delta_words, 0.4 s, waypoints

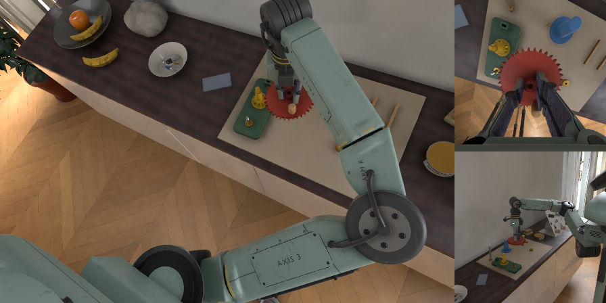R 17 632 383, 0 100 0, 99 -1 -14, 22. Base. Camera 816, -20 92 35, 98 21 0

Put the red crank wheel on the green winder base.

R left 88 up 4 cw 19 close 22 B500500500
